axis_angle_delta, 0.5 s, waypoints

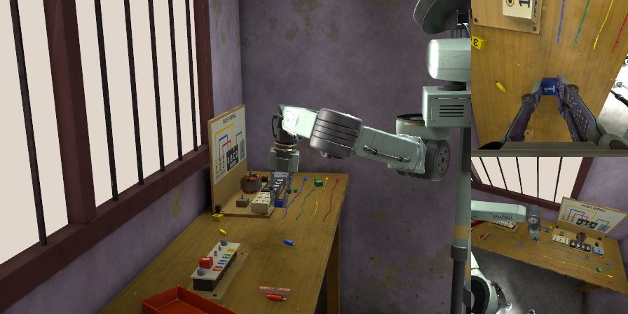R 616 -44 94, 14 -2 -99, -98 -16 -14, 25. Base. Camera 307 1441 556, 28 -94 -21, -96 -27 -4

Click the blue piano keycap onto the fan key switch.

position: 5.2 19.4 2.1; rotation: 0.47 -0.88 -0.07 30.1; gripper: 0.0
base: 0.0 0.0 0.0
